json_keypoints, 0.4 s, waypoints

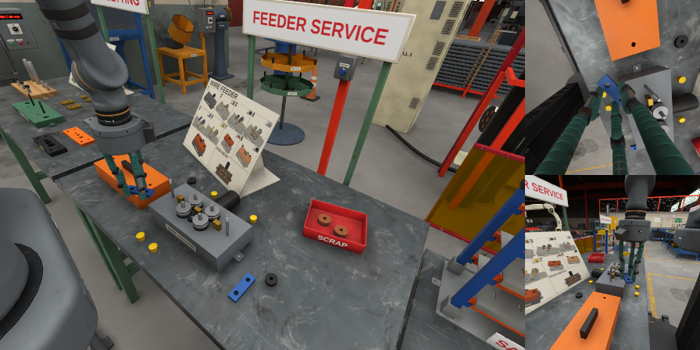R 329 275 942, 1 1 -100, 84 54 1, 35. Base. Camera 178 -286 1385, 60 53 -60, 70 -71 7
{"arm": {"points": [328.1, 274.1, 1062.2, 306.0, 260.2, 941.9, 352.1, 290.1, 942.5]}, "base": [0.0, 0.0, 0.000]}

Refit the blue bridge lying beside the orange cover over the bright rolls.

{"arm": {"points": [372.3, 228.5, 1097.3, 362.3, 209.5, 977.2, 382.6, 248.7, 977.4]}, "base": [0.0, -0.1, 0.000]}
